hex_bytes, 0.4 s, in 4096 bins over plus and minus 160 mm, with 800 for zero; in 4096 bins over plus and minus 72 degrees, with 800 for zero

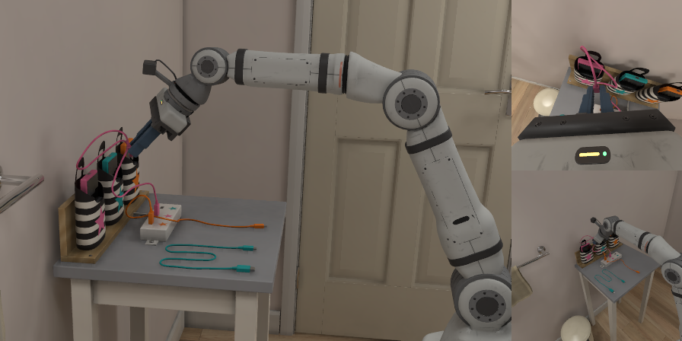R -225 351 1317, -67 74 4, -20 -24 95, 11. Base. Camera 1409, 1 28 96, 100 -3 0

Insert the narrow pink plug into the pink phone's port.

A137859497C28C298DFF6800800800
